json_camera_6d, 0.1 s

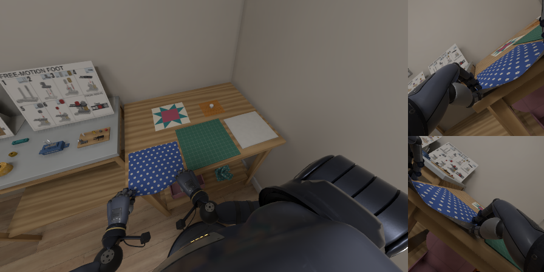R -117 198 634, -40 9 91, -46 -88 -11, 0, tips 16 40 126, 22 53 126, 4 49 126, -12 47 121, -27 49 110. L -307 255 588, -13 0 99, 17 98 2, 2, tips 15 -38 124, 21 -55 125, 4 -55 125, -12 -51 122, -28 -51 110. Base. Camera 1406, 0 -63 -78
{"right": {"position": [-0.117, 0.198, 0.634], "rotation": [-0.793, 0.467, -0.390, -0.463, -0.879, -0.111], "gripper": 0.000, "thumb": [0.016, 0.040, 0.126], "index": [0.022, 0.053, 0.126], "middle": [0.004, 0.049, 0.126], "ring": [-0.012, 0.047, 0.121], "little": [-0.027, 0.049, 0.110]}, "left": {"position": [-0.307, 0.255, 0.588], "rotation": [0.976, -0.173, 0.131, 0.172, 0.985, 0.025], "gripper": 0.002, "thumb": [0.015, -0.038, 0.124], "index": [0.021, -0.055, 0.125], "middle": [0.004, -0.055, 0.125], "ring": [-0.012, -0.051, 0.122], "little": [-0.028, -0.051, 0.110]}, "base": [0.000, 0.000, 0.000]}

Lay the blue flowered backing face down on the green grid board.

{"right": {"position": [-0.118, 0.193, 0.632], "rotation": [-0.795, 0.459, -0.398, -0.465, -0.881, -0.087], "gripper": 0.000, "thumb": [0.016, 0.051, 0.123], "index": [0.021, 0.047, 0.124], "middle": [0.005, 0.046, 0.124], "ring": [-0.012, 0.048, 0.121], "little": [-0.027, 0.049, 0.110]}, "left": {"position": [-0.308, 0.251, 0.586], "rotation": [0.976, -0.174, 0.133, 0.175, 0.985, 0.002], "gripper": 0.000, "thumb": [0.015, -0.043, 0.124], "index": [0.021, -0.050, 0.125], "middle": [0.004, -0.050, 0.125], "ring": [-0.012, -0.047, 0.122], "little": [-0.028, -0.049, 0.110]}, "base": [0.000, 0.000, 0.000]}
